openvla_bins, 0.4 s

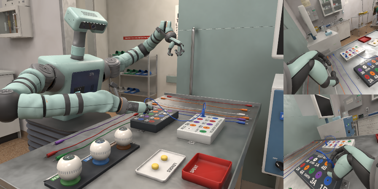R 12 64 901, 30 26 92, 94 6 -33, 0, tips 14 31 90, 17 49 91, 5 38 52. L 172 -198 1156, -22 96 -17, -85 -11 51, 12, tips 14 -22 90, 14 -56 92, 5 -37 62. Base. Camera 1194, 0 -98 -21

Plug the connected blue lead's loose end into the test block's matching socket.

127 128 131 137 128 125 0 128 128 128 128 128 128 128 128 128 128 128 128 128 128 128 37 128 128 128 128 128 128 128 128 128 128 128 128
